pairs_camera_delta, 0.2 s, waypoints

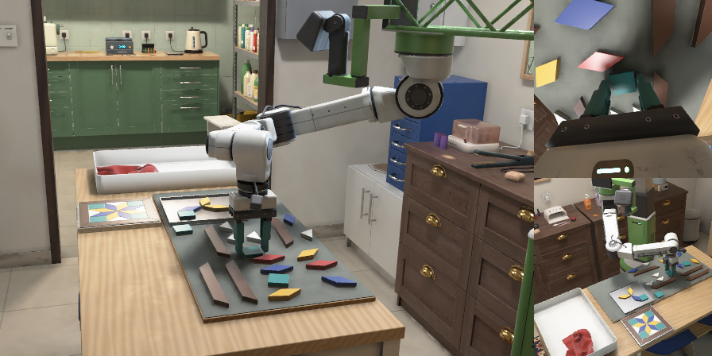R -33 151 1365, -2 96 28, -96 6 -28, 47. Base. Camera 565, 2 -96 -28

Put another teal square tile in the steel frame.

position x=+0 y=+3 z=+1 rotation rx=-0.1 ry=-0.1 rz=+0.1 grip=-10 | base forward=+0 left=+0 turn_left=+0.0
